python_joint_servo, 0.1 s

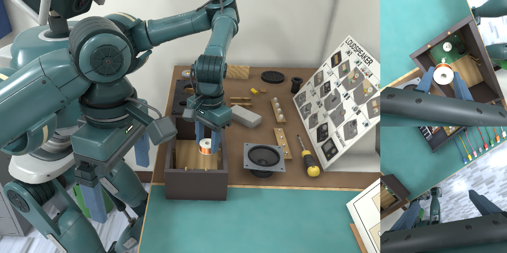R joints 122 63 -88 104 -66 115 -133, 381 -313 309, 0 0 -100, 0 -100 0, 110. L joints 108 23 -101 107 -75 82 -33, 394 40 136, 0 0 -100, -91 41 0, 42. Torso joints 321. Base. Camera 606 -600 656, -31 76 -57, 93 38 0
right.servo_j([2.138, 1.093, -1.539, 1.808, -1.158, 2.015, -2.327])
right.gripper.move(0.110)
left.servo_j([1.888, 0.398, -1.764, 1.862, -1.303, 1.429, -0.582])
left.gripper.move(0.042)
torso.move(0.321)
base.move(0.000, 0.000, 0.000)

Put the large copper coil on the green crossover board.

left.servo_j([1.835, 0.390, -1.801, 1.873, -1.368, 1.381, -0.564])
left.gripper.move(0.032)
